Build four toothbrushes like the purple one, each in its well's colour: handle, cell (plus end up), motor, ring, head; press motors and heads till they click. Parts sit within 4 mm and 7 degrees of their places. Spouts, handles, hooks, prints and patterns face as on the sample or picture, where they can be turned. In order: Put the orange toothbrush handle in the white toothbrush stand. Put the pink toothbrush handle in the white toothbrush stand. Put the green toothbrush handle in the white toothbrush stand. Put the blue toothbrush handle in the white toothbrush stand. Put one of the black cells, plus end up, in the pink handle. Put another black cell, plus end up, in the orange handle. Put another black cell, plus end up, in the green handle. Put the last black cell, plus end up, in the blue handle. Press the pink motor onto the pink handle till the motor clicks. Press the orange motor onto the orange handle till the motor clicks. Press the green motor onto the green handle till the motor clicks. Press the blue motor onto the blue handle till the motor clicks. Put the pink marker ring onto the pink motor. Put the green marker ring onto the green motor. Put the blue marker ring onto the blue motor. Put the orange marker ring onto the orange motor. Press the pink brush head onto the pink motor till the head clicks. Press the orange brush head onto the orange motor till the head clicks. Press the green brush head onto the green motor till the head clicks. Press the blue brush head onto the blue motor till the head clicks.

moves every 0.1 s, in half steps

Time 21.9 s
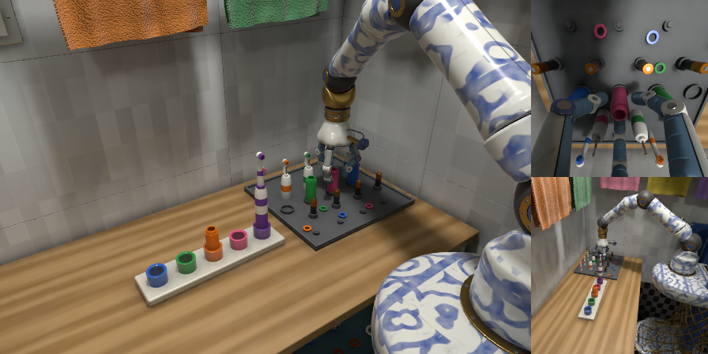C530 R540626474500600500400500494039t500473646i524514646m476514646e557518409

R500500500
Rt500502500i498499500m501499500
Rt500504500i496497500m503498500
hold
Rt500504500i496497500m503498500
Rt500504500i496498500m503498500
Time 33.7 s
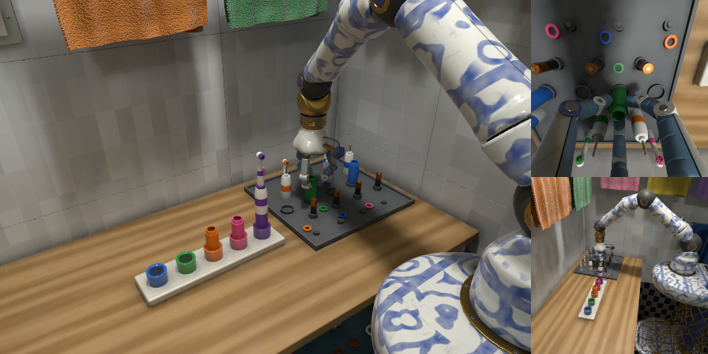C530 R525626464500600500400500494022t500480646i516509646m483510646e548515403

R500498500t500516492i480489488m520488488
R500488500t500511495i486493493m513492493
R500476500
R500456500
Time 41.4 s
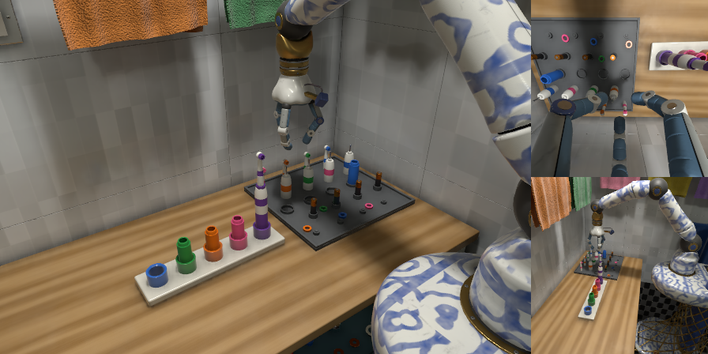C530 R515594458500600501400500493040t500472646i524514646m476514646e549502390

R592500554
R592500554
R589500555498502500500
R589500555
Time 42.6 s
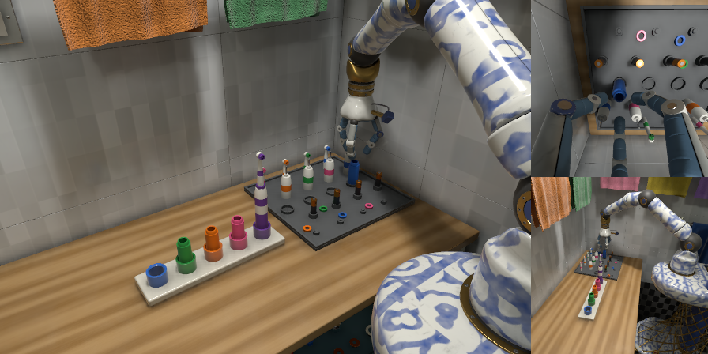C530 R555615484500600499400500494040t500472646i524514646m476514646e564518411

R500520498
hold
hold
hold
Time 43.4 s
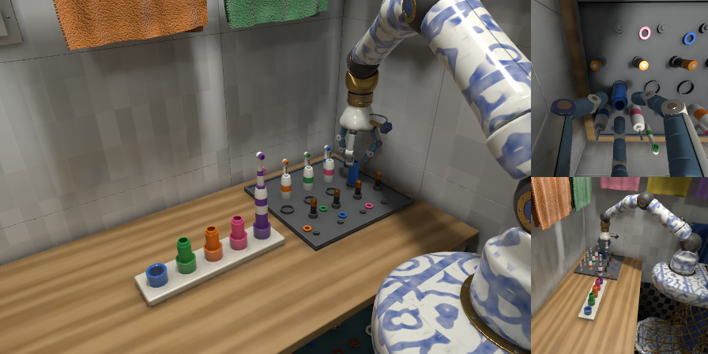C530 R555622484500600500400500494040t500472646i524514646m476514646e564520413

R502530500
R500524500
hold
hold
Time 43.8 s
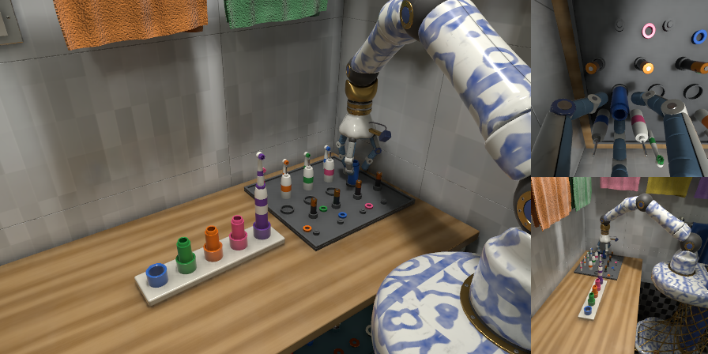C530 R555626484500600500400500494040t500472646i524514646m476514646e564523415

R500500500
Rt500504500i496498500m504498500
hold
Rt500504500i496498500m504498500
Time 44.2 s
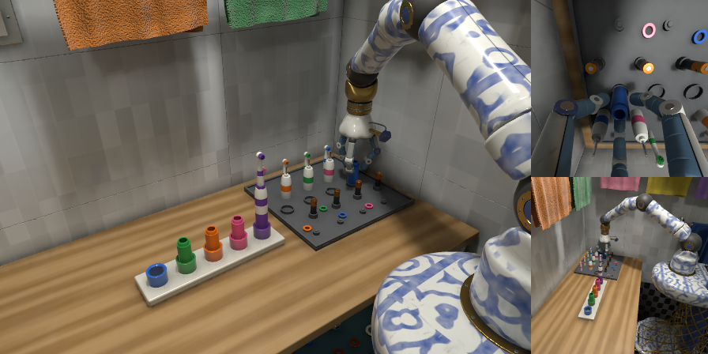C530 R555626484500600500400500494033t500476646i521512646m479513646e564523415

Rt500504500i496498500m504497500
Rt500504500i496498500m504497500
Rt500504500i496498500m504497500
Rt500504500i496497500m504498500
Rt500501500i499499500m501499500
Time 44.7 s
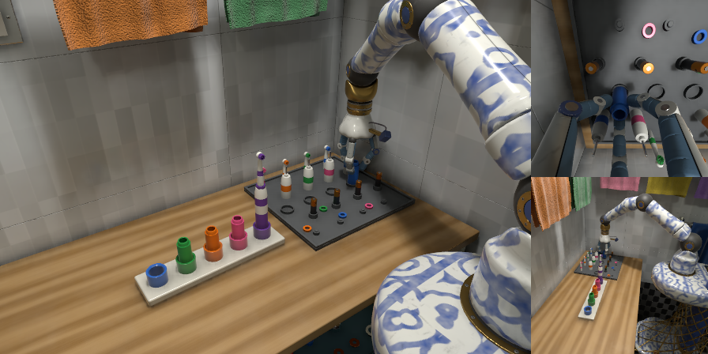C530 R555626484500600500400500494024t500480647i517511647m483510647e564523415

Rt500506497i492495496m509495496
Rt500512494i484491491m516491491
Rt500516492i480488488m520489488
hold
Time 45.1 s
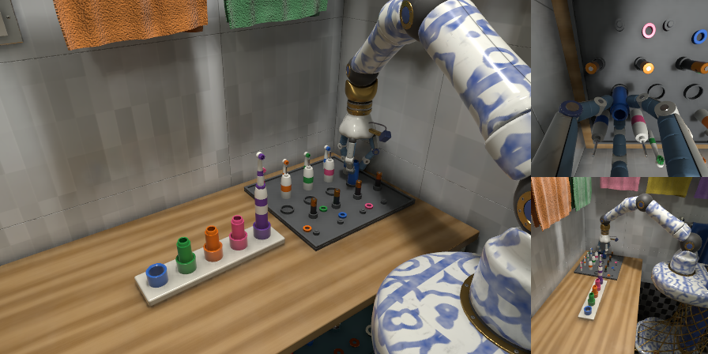C530 R555626484500600500400500494021t500481646i516510646m485509646e564523415

R500494500t500514493
R500482500
R500464500m517489489
R500446500
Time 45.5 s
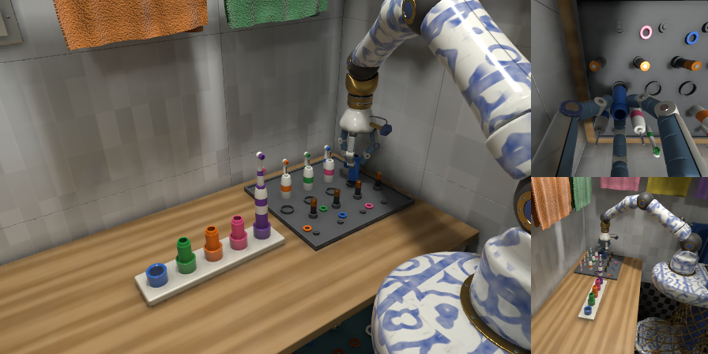C530 R555621484500600500400500494021t500481646i517509646m485509646e564521414

R497428497
R490414491
R472414479
R449430463500500500500
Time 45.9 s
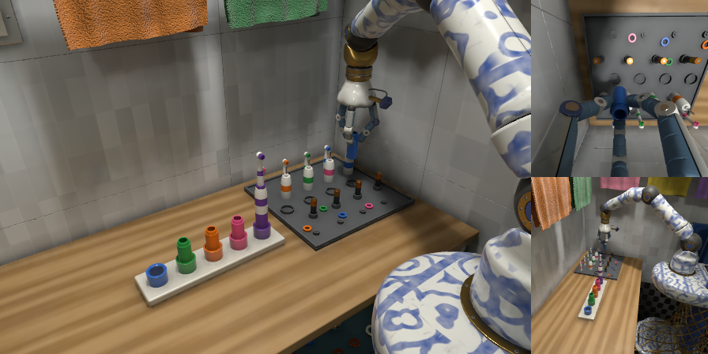C530 R550603481500600500400500494021t500481646i517509646m485509645e564512407

R430450450
R417470443
R412484441
R409490443
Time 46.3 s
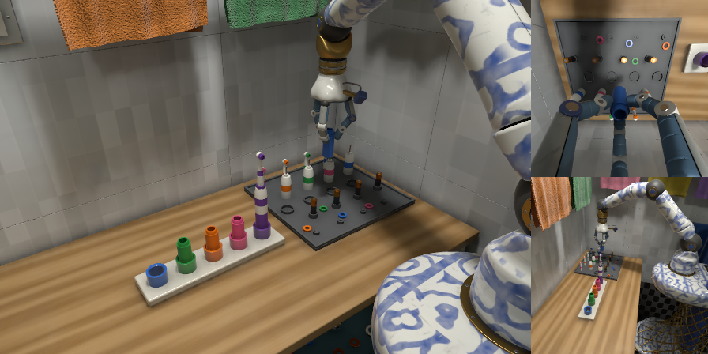C530 R532597468500600501400500494021t500481646i517509646m485509645e557504398

R409494443e459490465
R407494444
R407494444
R407494444500498500500
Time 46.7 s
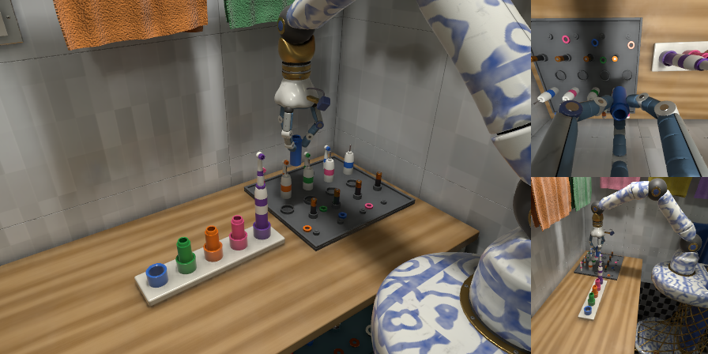C530 R512596456501600500400501494021t500481646i517509646m485509645e549503391

R406494446
R406494446500498502500
R408494446
R407494444m516490490
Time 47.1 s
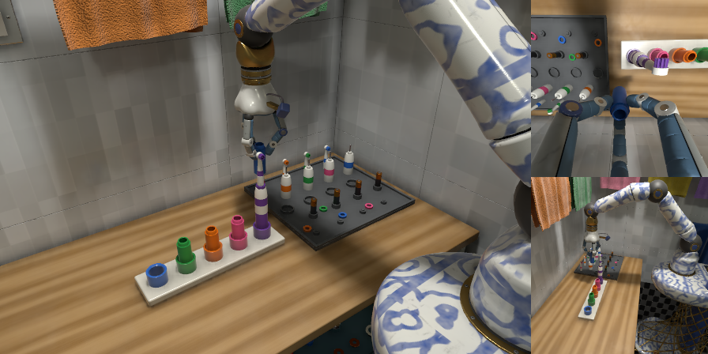C530 R492594444500600500400500493021t500481646i517509646m485509645e541504385

R407496442
R407494444
R409494443
R412494441
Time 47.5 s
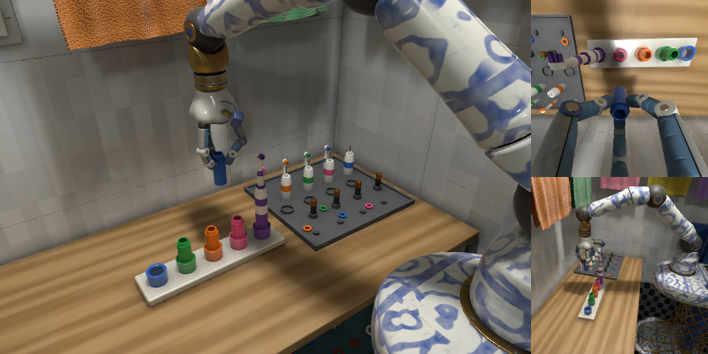C530 R471593431500600500400500493021t500481646i517509646m485509645e532508381

R412496437500498500500
R413494433i480490488m516489491
R416494430
R422496425
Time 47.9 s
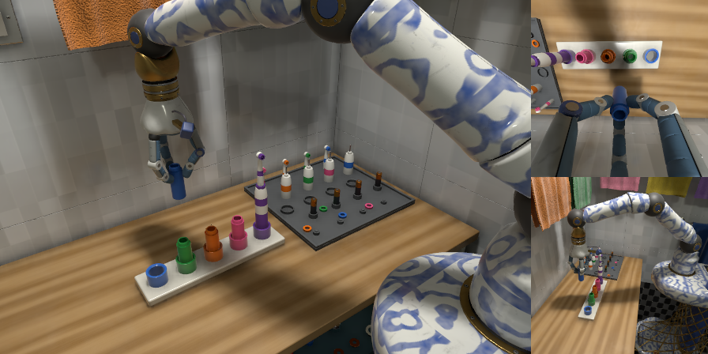C530 R453592416501600500400501492021t500481646i516510646m484508646e523514376

R433502420
R449510413e476508455
R473524417i482489489m518490490e487492453
R498544432
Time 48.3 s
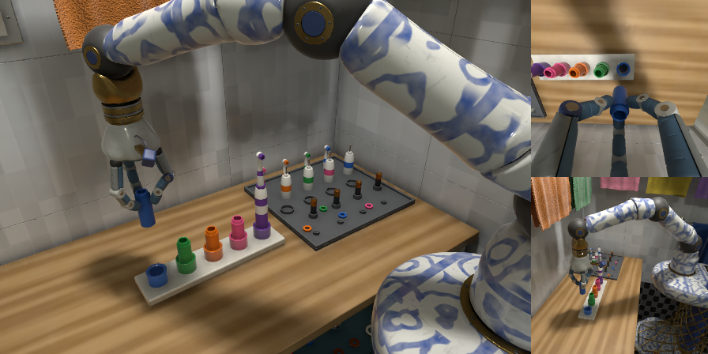C530 R444596397501600500400501492021t500481646i516510646m484508646e517517367

R509562455500498502500
R510576478
R506574493
R502556499
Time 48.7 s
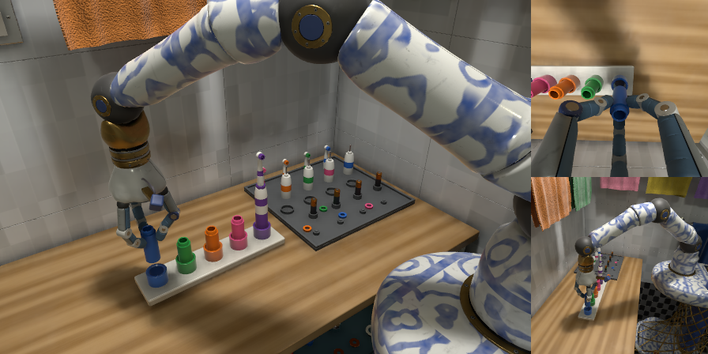C530 R445612393500600500400500491021t500481646i516510646m484508646e515517365

R502530500
R502512500
hold
hold
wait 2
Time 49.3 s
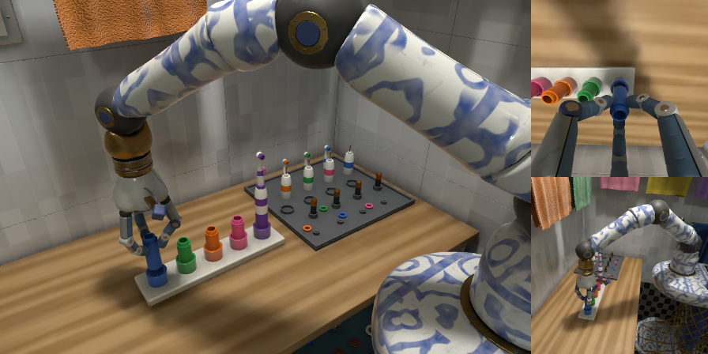C530 R446614393500600500400500491021t500481646i516510646m484508646e514519365

R500506500
R502514500
R502518500
R500516500
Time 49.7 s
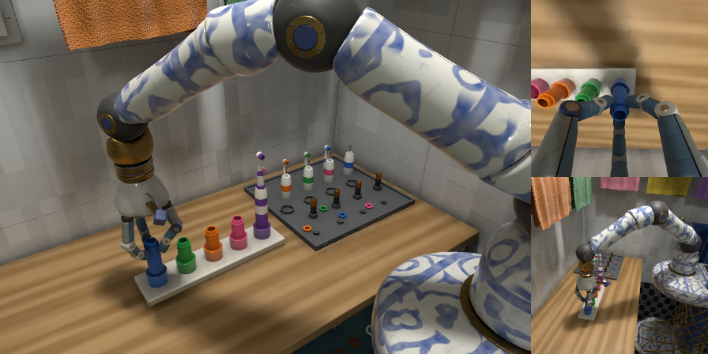C530 R446617393500600500400500491021t500481646i516510646m484508646e514520365

R500518500
R500522500i482488489m518491489
R500526500
R500524500
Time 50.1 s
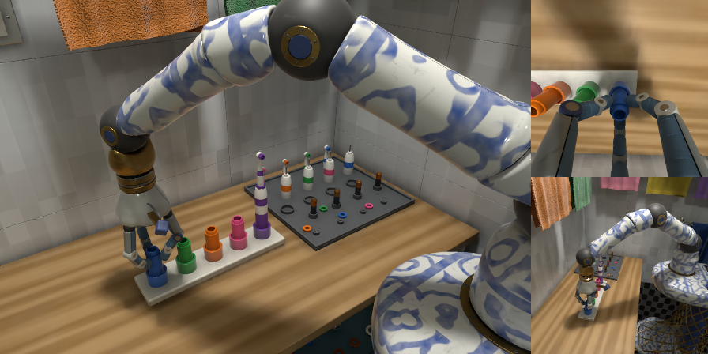C530 R446623393500600500400500491021t500481646i517509646m485509645e513522366

R500514500
Ri481490489m516489490
hold
hold
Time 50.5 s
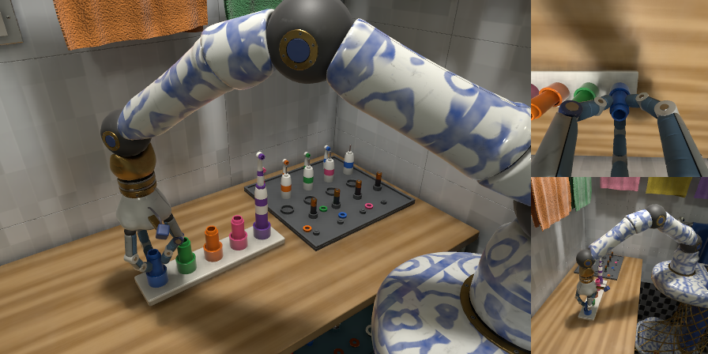C530 R446624393500600500400500491021t500481646i517508646m485509645e512523366

Rt500508497i490495495m508494496
Rt500501500i500499500m501500500
Rt500499500i501500500m500501500
Rt500498500i501500500m499501500
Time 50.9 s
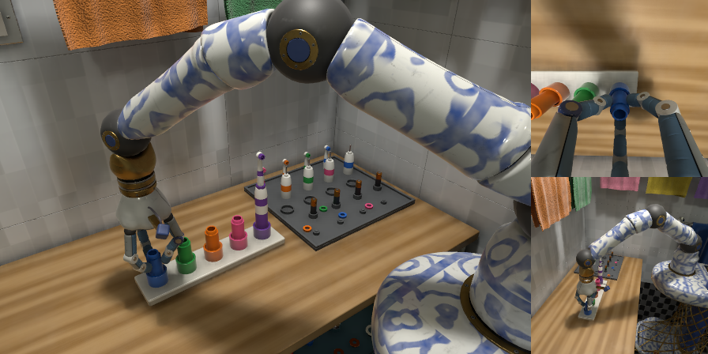C530 R446624393500600500400500491024t500480646i519509646m484511646e512523366

Rt500498499i501501499m498501499
hold
hold
Ri501501500m498500500
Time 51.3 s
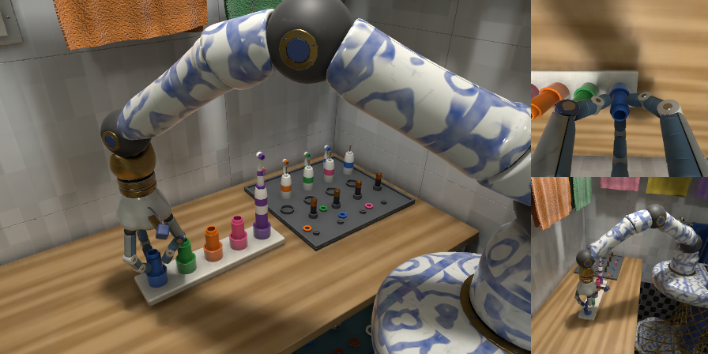C530 R446624393500600500400500491027t500478645i519510645m483511645e512523366

R502492500t500495501i504503501m494502501
R500476500i504503501m494503501
R500452500t500499501i500501501m499500501
R500428500t500506499i493497498m507496498
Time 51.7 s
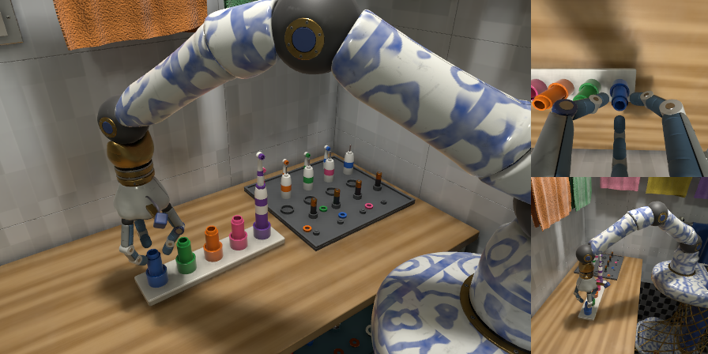C530 R446616393500600500400500491034t500475646i522512646m478513646e514521366

R500410498t500501500i499500500m501499500
R500398498t500501500i499499500m501499500
R501394502t500506498i493496497m507496497
R507396506t500501501i500500501m500500501
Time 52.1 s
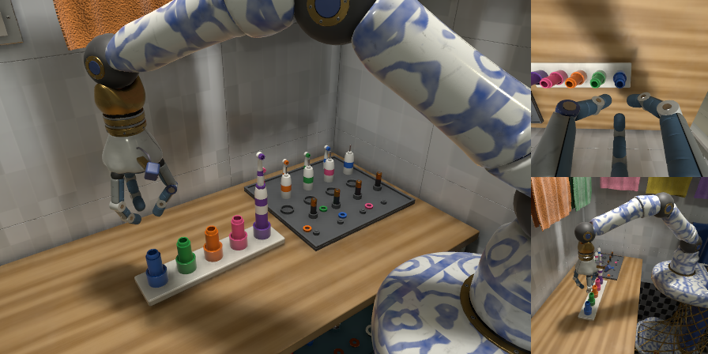C530 R446594393499600500400499491022t500480645i516509645m484509644e519512364

R525410516t500503499i496498499m504498499
R548428530t500508497i490494496m510495496
R567450545500502498500t500499500i502501501m498501501
R581472555t500496502e548460506
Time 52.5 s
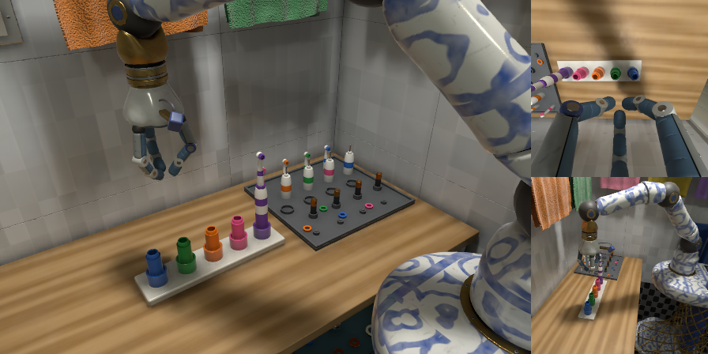C530 R457580401500600500400500492016t500483645i513508644m487508644e528503365

R588488561e550462508
R590496561e549468512
R590500561
R590502559498502500500
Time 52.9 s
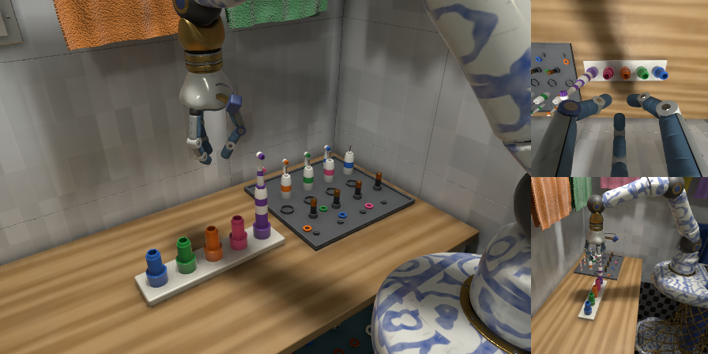C530 R477580414500600500400500492026t500479647i518510646m482510646e539496367

R592502560
R592502562500502498500
R590502561
R588502561
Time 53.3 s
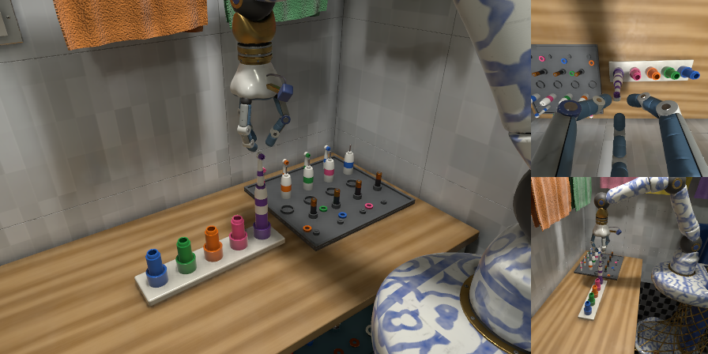C530 R497580428500600500400500493027t500478647i518511646m482510646e548492371

R590502561
R590504559
R587516558500502500500
R583532556
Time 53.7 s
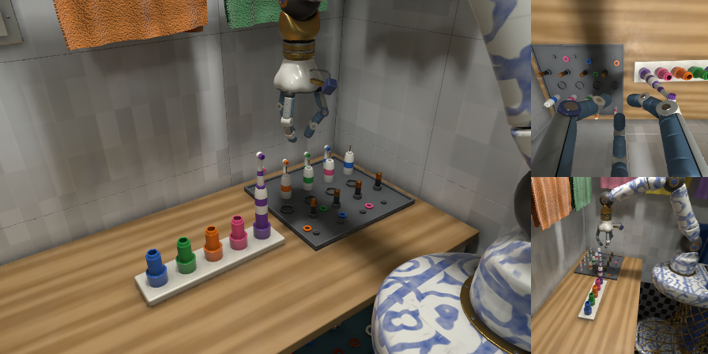C530 R516583441499600500400499494027t500478647i518511646m482510646e554491375

R567552545
R546572530
R525590516e480524532
R511600507
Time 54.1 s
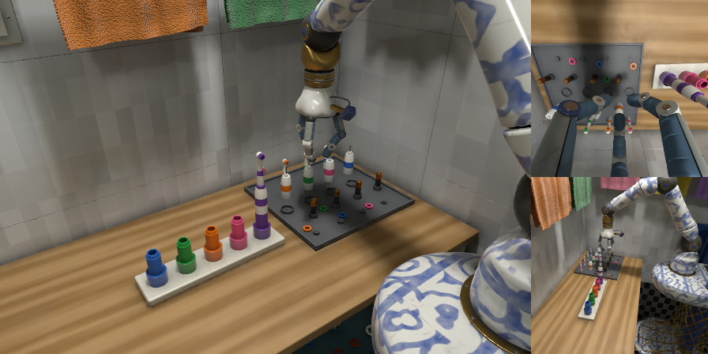C530 R525600447500600500400500494027t500478647i518511646m482510646e554495383

R501600502
R500594500
R500578498
R500556498
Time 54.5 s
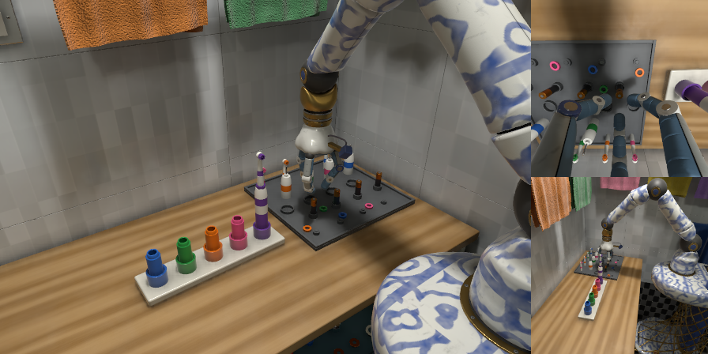C530 R525619447500600500400500494027t500478647i518511646m482510646e549502391

R500532500
R500512500
hold
hold
hold
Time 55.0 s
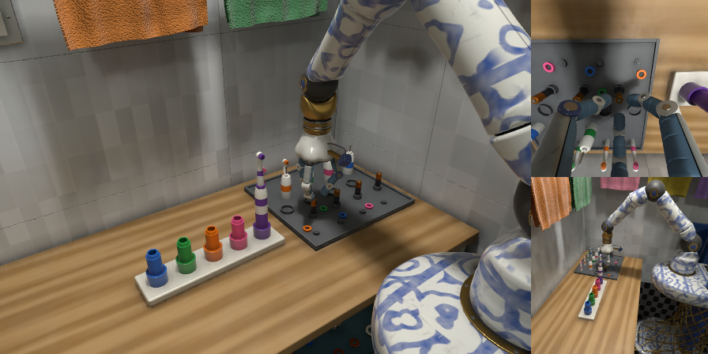C530 R525622447500600500400500494027t500478647i518511646m482510646e548504392

R502510500500500498500
R501522502
R500528502
R500526500
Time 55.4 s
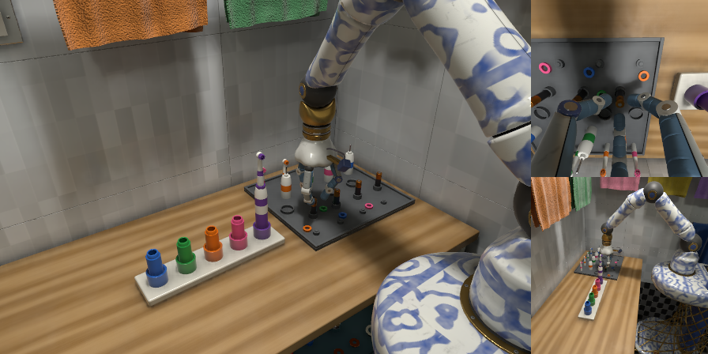C530 R525626448501600500400501494027t500478647i518511646m482510646e547507394

R500514500
hold
R500500500
Rt500503500i498499501m502499501
Rt500505500i496498501m503498501
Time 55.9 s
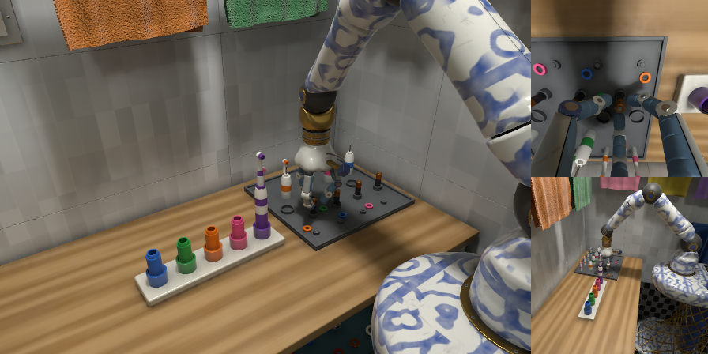C530 R525628448501600500400501494025t500480647i518510647m482510647e546508395

Rt500505500i496498500m504498500
Rt500505500i494497500m505497500
Rt500505500i495497500m505497500
Rt500505500i495497500m505497500
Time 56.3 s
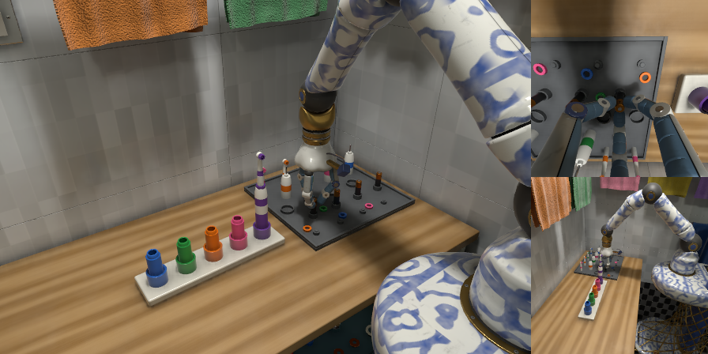C530 R525628448501600500400501494013t500486647i512507647m487507647e546508395

Rt500505500i494497500m505497500
Rt500503499i496497498m504498498
Rt500506496i491494494m509495494
Rt500510493i486492490m514492490
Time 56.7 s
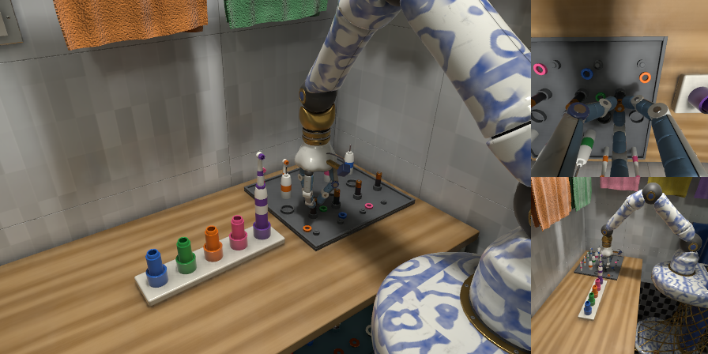C530 R525628448501600500400501494010t500487647i511506647m489506647e546507395

R500498500t500511494i485492491m514492491
R500488500
R500476500
R493462494
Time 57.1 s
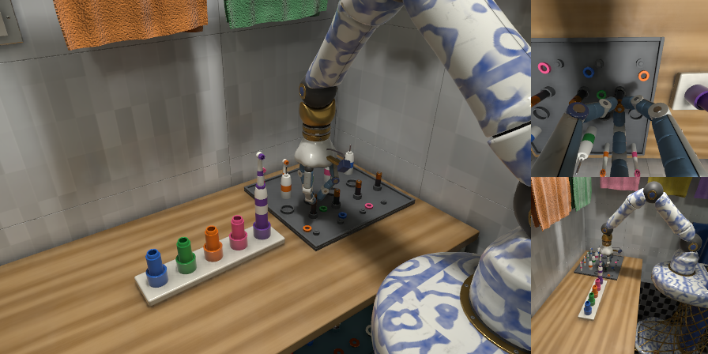C530 R525625448500600500400500494009t500488646i511506647m489506646e547506394

R485452484
R473452458
R461456431
R460462412
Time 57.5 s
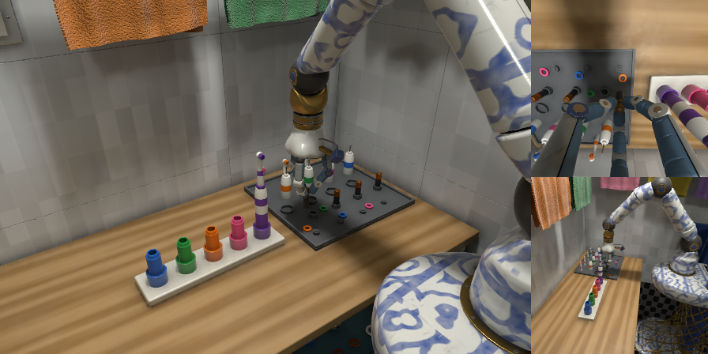C530 R518614436500600501400500494009t500488646i511506647m489506646e547499385

R465470401500498500500
R468474397
R468476397
R462476402
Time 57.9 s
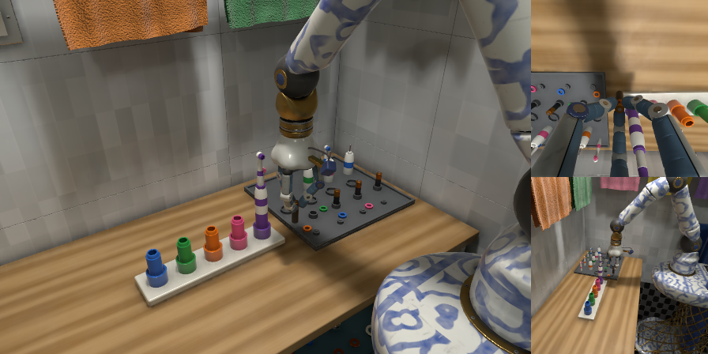C530 R511609414500600501400500493009t500488646i511506647m489506646e549491370

R454476412498498500500
R443480439
R435482472e475508484
R429482513e462522505
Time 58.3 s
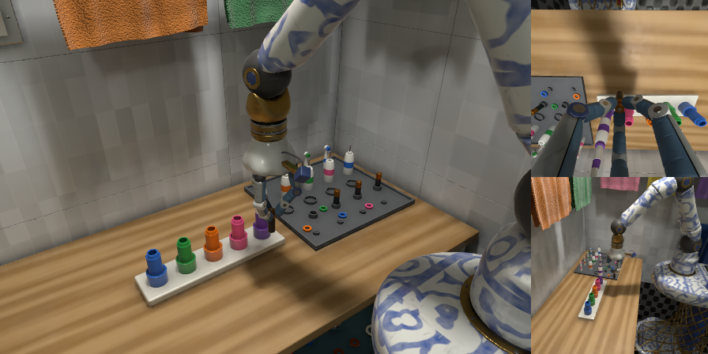C530 R498604403501600501400501492009t500488646i511506647m489506646e547490363

R424484547e455532524
R430490567e452540538
R442498568500498502500
R463510551
